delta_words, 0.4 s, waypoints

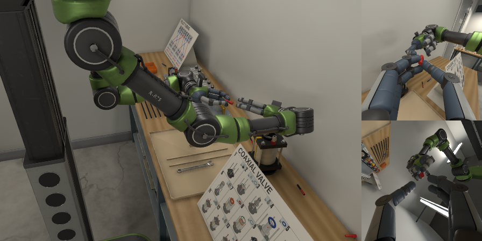R 235 576 984, -83 1 56, -45 -59 -67, 24, tips 0 -21 146, 12 20 147, -12 20 146. L 173 585 1018, 83 1 -55, -55 -7 -83, 0, tips 0 6 145, 12 -10 146, -12 -4 145. Base. Camera 1780, 0 55 83, 100 -1 0

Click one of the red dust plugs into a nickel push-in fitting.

R left 30 up 1 away 21 tipaway 2 cw 5 tipleft 3 open 1t500500499i500501500m500499500 L up 2 away 1 tipnear 1 tipright 1t500495498i500510496m500502499 B500500500
